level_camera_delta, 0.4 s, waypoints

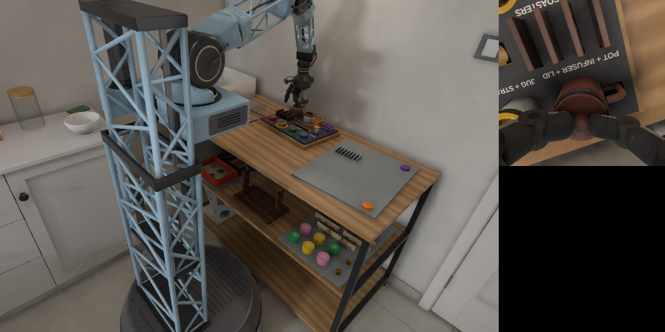R 296 630 1569, -1 100 0, -29 0 96, 11, tips 0 -19 157, 30 95 176, 0 15 159, -30 100 175. Base. Camera 1499, 3 55 83, 100 -5 0

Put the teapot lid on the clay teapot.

R500498500500500500504t500498500i500500500m500502500r500500500 B500500500
